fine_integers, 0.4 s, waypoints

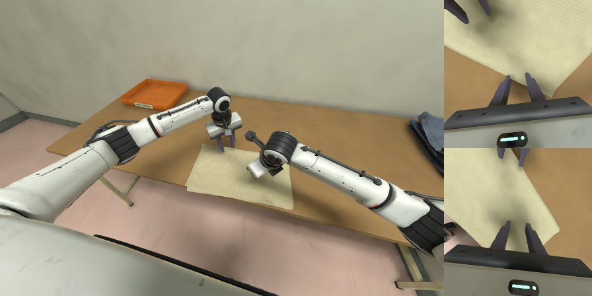R 500 -40 848, 37 4 -93, 70 -67 25, 41. L 589 113 852, 18 -10 -98, -59 79 -18, 41. Base. Head 15 48. Camera 146 21 1343, 65 17 -74, 26 -97 0
50033,-3960,84829,27120,12222,5423,4112,58872,11299,85156,-9564,28385,-2222,4109,0,0,0,2622,8365

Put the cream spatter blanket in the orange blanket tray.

45963,-747,84650,29122,8095,5518,4710,59451,7852,84931,-6255,29715,-1394,4707,-22,-1,0,2600,8364
